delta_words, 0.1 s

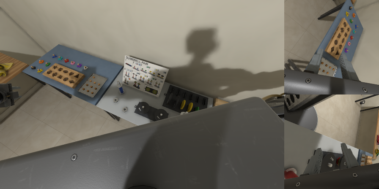R 277 678 96, -75 64 -19, -62 -77 -15, 44. L -708 468 264, -43 71 56, 6 -60 80, 40. Base. Head -14 62. Camera 861, 0 88 47, 100 0 0

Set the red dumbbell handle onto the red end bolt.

R right 5 up 16 away 4 tipaway 2 ccw 9 tipright 5
